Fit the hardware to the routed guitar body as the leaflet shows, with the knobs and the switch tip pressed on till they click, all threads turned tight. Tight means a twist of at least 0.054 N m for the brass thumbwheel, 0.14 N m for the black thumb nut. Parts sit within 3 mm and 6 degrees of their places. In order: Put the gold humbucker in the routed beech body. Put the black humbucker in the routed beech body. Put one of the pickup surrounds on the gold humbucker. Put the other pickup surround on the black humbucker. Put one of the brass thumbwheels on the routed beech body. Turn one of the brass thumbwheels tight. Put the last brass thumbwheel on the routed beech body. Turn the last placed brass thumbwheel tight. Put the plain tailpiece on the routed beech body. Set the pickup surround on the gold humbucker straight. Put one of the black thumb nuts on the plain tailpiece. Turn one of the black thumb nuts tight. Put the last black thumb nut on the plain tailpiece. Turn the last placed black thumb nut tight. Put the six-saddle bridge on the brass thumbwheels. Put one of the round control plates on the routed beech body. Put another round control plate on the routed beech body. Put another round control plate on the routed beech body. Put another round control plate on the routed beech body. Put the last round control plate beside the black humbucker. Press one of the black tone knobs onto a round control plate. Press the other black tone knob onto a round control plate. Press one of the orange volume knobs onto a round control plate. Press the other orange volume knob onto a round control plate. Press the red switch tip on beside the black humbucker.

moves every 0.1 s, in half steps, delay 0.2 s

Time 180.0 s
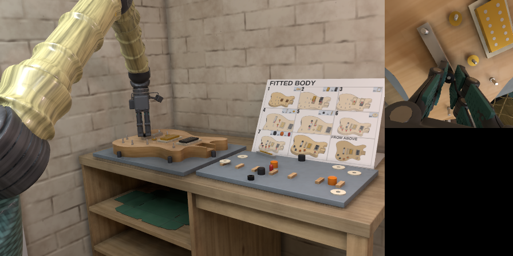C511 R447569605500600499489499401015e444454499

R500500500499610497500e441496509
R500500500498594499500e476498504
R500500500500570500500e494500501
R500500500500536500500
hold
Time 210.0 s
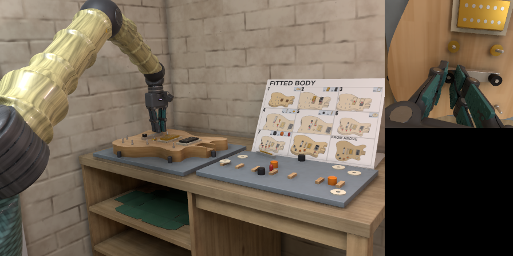C511 R461569620501600499421500439015e438469510

hold
hold
R499498502500478500500e516502498
R499498502500432500500
R501498498499398502500
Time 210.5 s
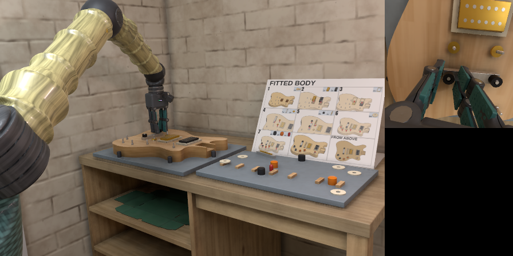C511 R461570620501600499422500437027e439469510

R501498498499388502500
R500496500500386500500e547508490
R500498500500386500500
R500500500500386500500
R500500500499386502500
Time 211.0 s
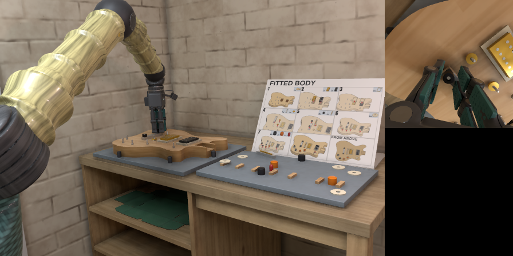C511 R461569620501600499509499400027e451471508

R498498499499386502500e546518492
R498500499502388501500
R500500500502392501500
R499500502500392500500
R499500502500390500500e535524497
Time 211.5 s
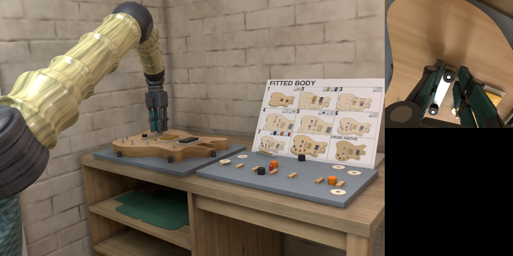C511 R461569620501600499592499461027e462475506

R500502500499392502500
R501500498499392502500
R498500499500390500500
R498498499500392500500e529524495
R500498500500394500500
